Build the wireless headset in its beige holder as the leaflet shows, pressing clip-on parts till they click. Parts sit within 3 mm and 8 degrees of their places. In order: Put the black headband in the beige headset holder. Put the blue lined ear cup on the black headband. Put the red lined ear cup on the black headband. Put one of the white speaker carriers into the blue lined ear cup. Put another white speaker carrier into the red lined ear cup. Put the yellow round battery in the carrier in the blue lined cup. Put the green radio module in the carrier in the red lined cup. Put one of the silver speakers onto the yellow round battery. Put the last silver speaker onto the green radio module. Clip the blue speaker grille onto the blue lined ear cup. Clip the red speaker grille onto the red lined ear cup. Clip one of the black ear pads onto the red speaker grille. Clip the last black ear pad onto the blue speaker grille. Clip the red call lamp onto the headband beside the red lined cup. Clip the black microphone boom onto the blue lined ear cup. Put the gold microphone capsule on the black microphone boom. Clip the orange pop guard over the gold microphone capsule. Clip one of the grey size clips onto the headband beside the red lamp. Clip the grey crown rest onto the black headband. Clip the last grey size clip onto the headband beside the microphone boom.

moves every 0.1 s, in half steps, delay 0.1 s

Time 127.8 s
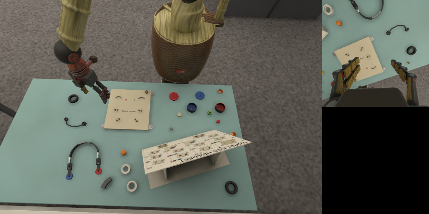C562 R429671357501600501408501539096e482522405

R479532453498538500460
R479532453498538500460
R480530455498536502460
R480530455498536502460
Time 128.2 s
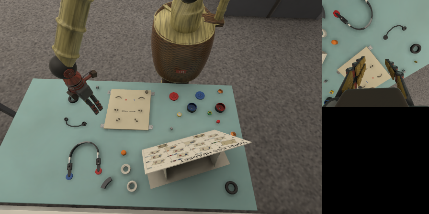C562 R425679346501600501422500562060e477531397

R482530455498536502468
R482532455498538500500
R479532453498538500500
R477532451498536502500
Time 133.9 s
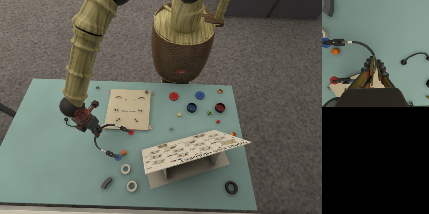C562 R428702323500600500404500529008e475557379

R540496521502424500500
R542496521502424500500
R542496521502424500500
R542496521500422500500
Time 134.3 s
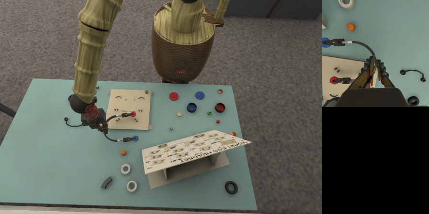C562 R436702327500600500403500475008e478552380

R541496523500422498500
R543496525500424498500
R543496523500424500500
R547496524500422500500
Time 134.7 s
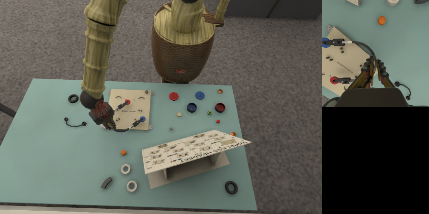C562 R444702331500600500430500429008e481548381

R549498526502422500500
R554500527502424500500
R556502528500428500500
R556512528500448500500
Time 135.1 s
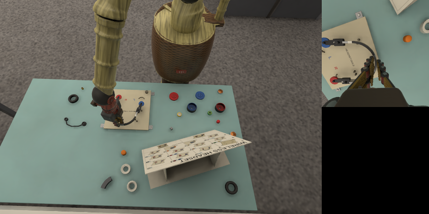C562 R455703336500600500478500403008e486544382

R547516524500472498500
R529516515502488498500
R509506506
R500500502500500500500
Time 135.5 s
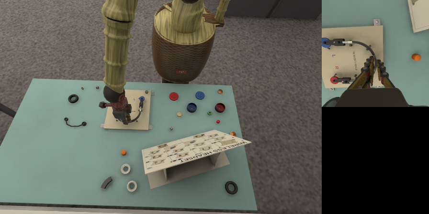C562 R462706340500600500497500400008e489543381

R500498502
hold
hold
hold
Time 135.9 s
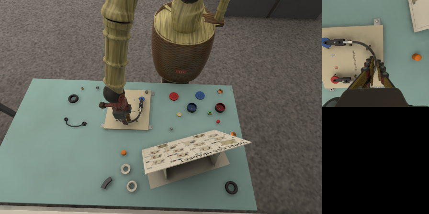C562 R462706340500600500497500400008e489544381

hold
R501502504498498500500
R499506506498496500500
R499508506
R498504502
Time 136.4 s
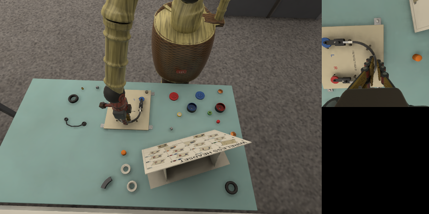C562 R462707341500600499498499400008e488544381

R500502502
R500502502
R502500502
hold
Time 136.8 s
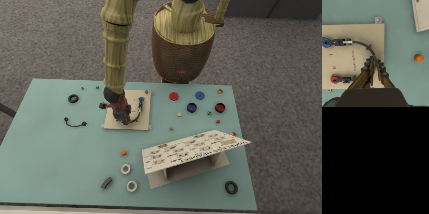C562 R461709341500600499499499400008e488545381

R504496501
R505498503
hold
R503498504
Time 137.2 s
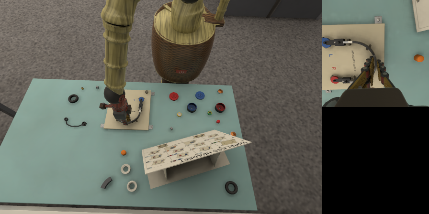C562 R462709340500600499499499400008e488546381

R500500502
R500502502
R502504500
R502504500
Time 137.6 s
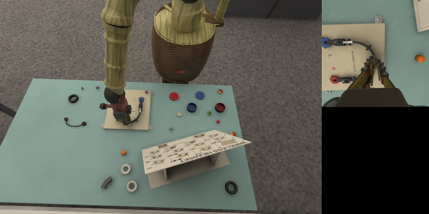C562 R462710341500600499499499400008e488546381

R502504502
R502502502
hold
hold
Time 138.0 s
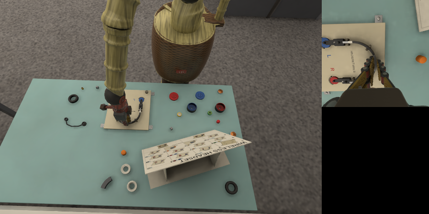C562 R462711341500600500499500400008e487547380

hold
R502496502498500500510
hold
hold
hold
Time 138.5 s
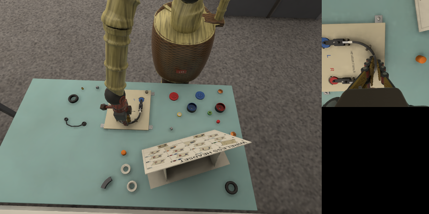C562 R462711340500600499499499400010e487547380

hold
hold
R500494502
R500476502
R507460503500502500540
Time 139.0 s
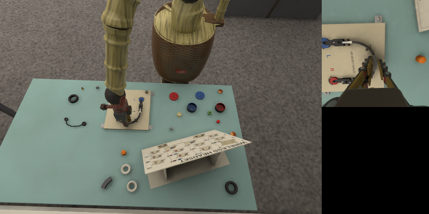C562 R462711341500600499499499400018e487547380

R530452509500504500540
R560462519500510500540
R588476525500526500540
R607488531500542500540
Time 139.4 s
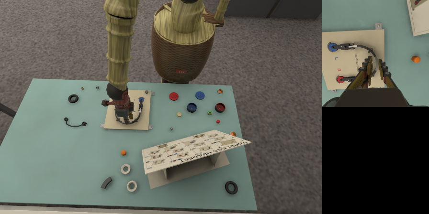C562 R467704342500600499495499400018e492540383

R618496533500554500540
R618496533500560498540
R616498534500566498538
R616498534500570498500
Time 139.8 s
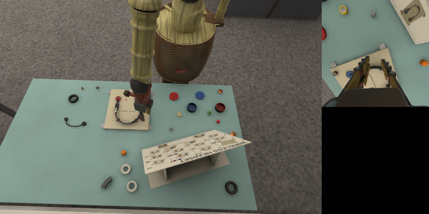C562 R490702348499600499461498408041e505534382

R618498533502572498500
R618498533502574498500
R618498533500572498500
R618500533500570498500e580498491
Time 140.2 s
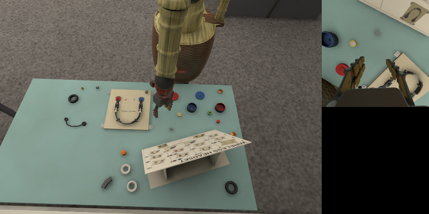C562 R513702355498600500421499438071e520531381

R618498533500566498500
R618498533502562498500
R616502536501554496500
R612504534499546496500
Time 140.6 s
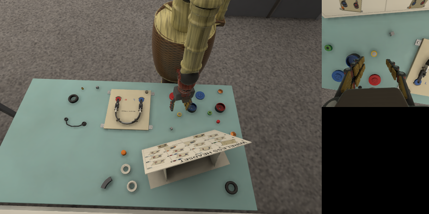C562 R537702361498600500402498481071e538530383

R593514528500528498500
R566520518
R535516512
hold
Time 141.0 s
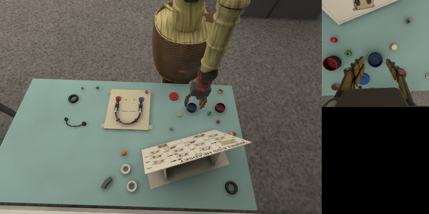C562 R556705367498600501400498503071e553533386

hold
hold
R500498502500500498500
hold
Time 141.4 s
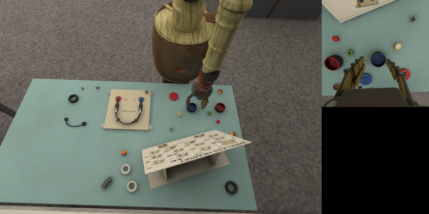C562 R557706367499600501400499502071e554533385

R494502501
R480514504
R478526502
R486534503
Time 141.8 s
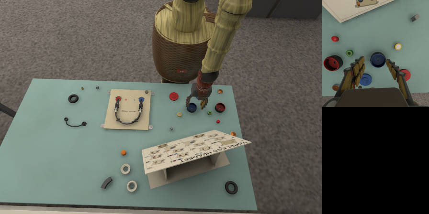C562 R556707367499600501400499502071e553534382

R496528501
hold
hold
hold
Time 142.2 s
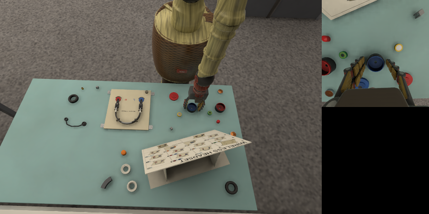C562 R555713368500600501400500503071e553540380

R498496500500500500460
R498498500500500500460
R498498500500500500460
hold
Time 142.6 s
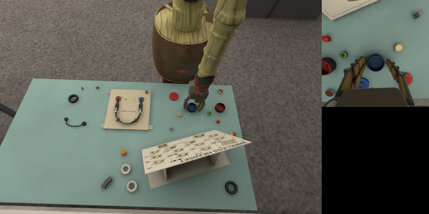C562 R555713367500600501400500503071e553540380

R498496502500500500460
R498496502500500500460
R498496502500500500490
R498498502500500500490
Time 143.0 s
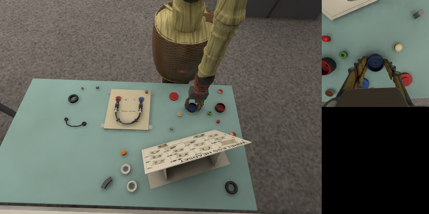C562 R555713367500600501400500503056e553540380

R498484502498500500490
R498462502
R489444504
R473446507
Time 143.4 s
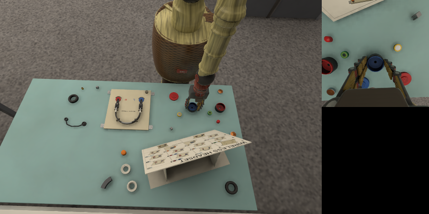C562 R555710367499600500400499502056e552537383

R445458510502500500500
R415472514
R395484515
R389492518
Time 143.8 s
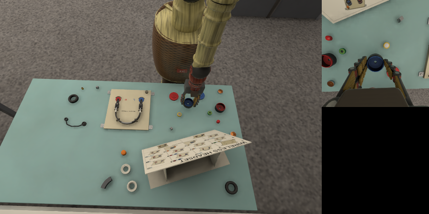C562 R545701369500600500400500502056e544529385

R390496520
R392498520
R391496516
R389496516
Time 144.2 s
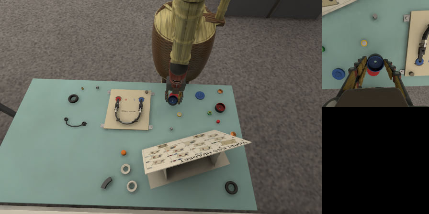C562 R523701373500600500400500502056e525527385

R389494516
R389494516
R389496516e424508538
R389500514
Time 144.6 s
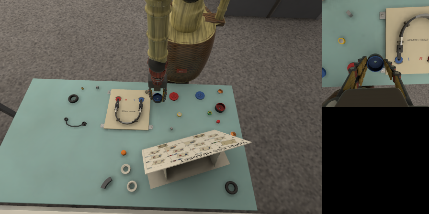C562 R501701376500600500400500502055e506527387

R403506514
R427514511
R457518508
R482512503
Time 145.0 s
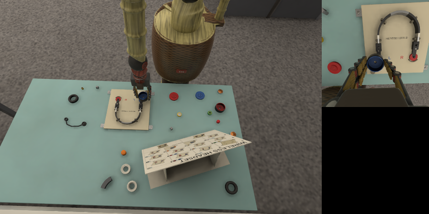C562 R482703379501600500400501502055e492530393

R498504500
hold
hold
hold
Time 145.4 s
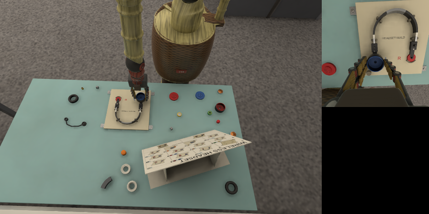C562 R480705379500600501400500502055e490532393

hold
hold
R502498500
hold
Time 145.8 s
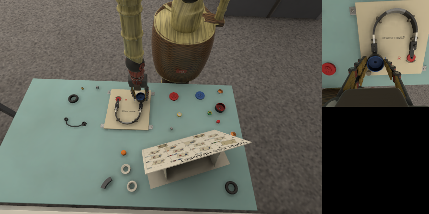C562 R479705379500600501400500502055e490532393

hold
hold
R502506502500498500500
R503514504
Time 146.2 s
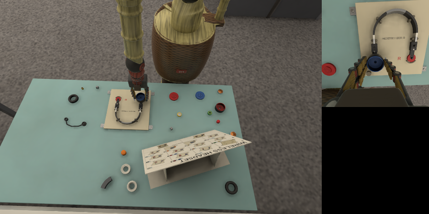C562 R479705379500600501400500502055e490532393

R503514504
R503508504
R502506502
R502506502
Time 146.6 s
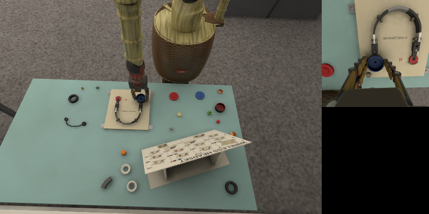C562 R480708379500600501400500502055e489535391

R502508502
R502508500
R502514500
R502518500
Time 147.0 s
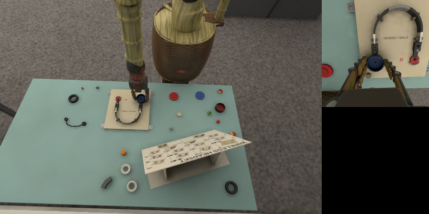C562 R480709379500600501400500502056e489536391

hold
hold
R502506502
R502496502
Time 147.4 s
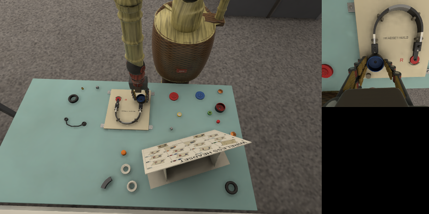C562 R480709379500600501400500502056e489537391

R502494502
R502492502
hold
hold
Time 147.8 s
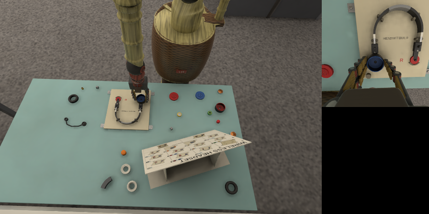C562 R480709379500600501400500502055e489536391

hold
hold
R500500502
R502502502500500500510
hold
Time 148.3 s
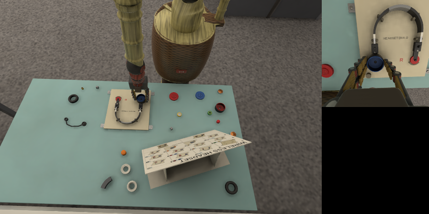C562 R480709379500600501400500502055e489536391

hold
hold
hold
hold
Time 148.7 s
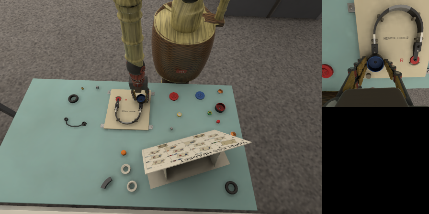C562 R480709379500600501400500502060e489536391

R500492502
R500470502
R506448501500500500505
R532446498
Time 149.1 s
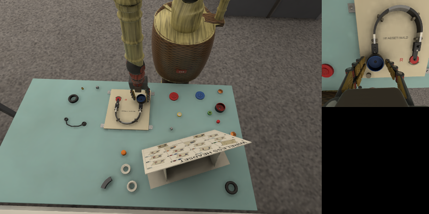C562 R480708379500600501400500502066e489535392

R565462498
R597480495
R614492489
R622498490
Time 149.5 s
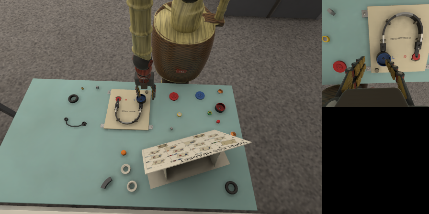C562 R491700378500600501400500502069e500527393

R622498490
R621498492
R623498494
R623500494
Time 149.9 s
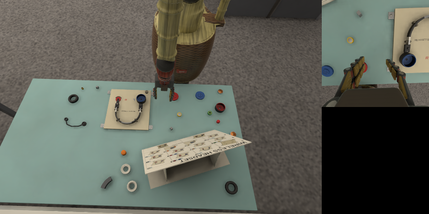C562 R515699375500600501400500502071e519526388

R623500492
R620500490
R620498490
R620498490
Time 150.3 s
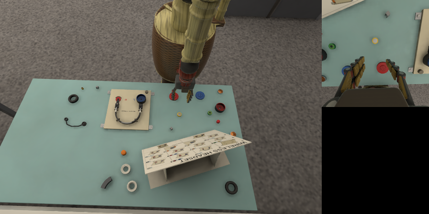C562 R540700374500600501400500502071e539526382

R620496488498500500500
R619494486
R619492484
R621492484
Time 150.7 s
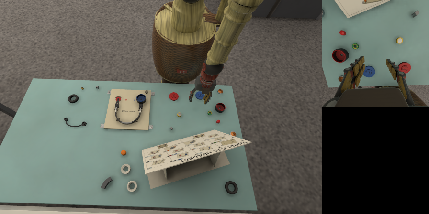C562 R564700372499600501400499502071e562526380

R621494484
R619502486
R612510490
R584526495500502498500
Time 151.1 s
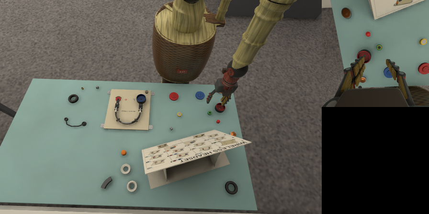C562 R589700369499600501400499502071e580527384

R552534497
R522526498
hold
hold
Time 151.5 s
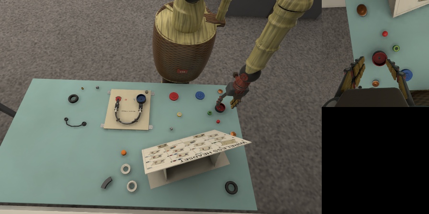C562 R601706368499600501400499503071e590534384

R498496502
hold
hold
R498498500
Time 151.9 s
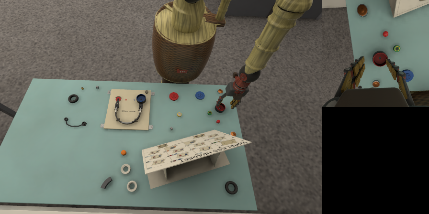C562 R601706368500600501400500503071e590534384

R496498501
hold
hold
hold
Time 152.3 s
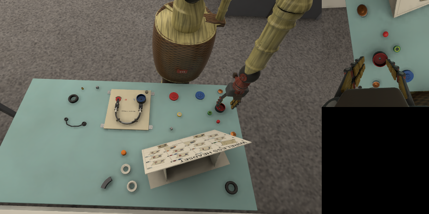C562 R601706368500600501400500503071e590534384

R482504501
R469514498
R471528499
R487534498
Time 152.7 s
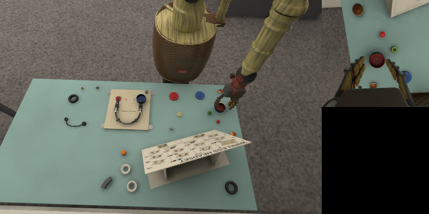C562 R598709368500600501400500503071e588535382

R496526503
R500508502
hold
R497496505500500500460
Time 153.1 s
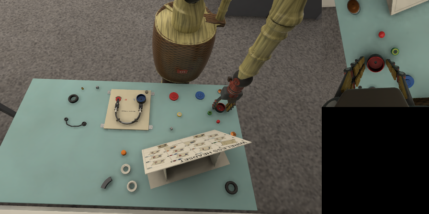C562 R597713367499600501400499503071e589540379

R498496502500500500460
R498496500500500500460
hold
hold
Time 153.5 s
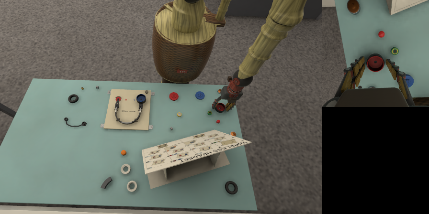C562 R597713368499600501400499503070e589540379

R498498502500500500460
R498498502500500500460
R498498502500500500490
R498498502500500500490
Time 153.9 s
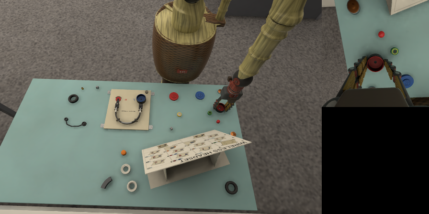C562 R597713368499600501400499503056e589540379

R498498502500500500490
R498494502
R498474502
R496450501
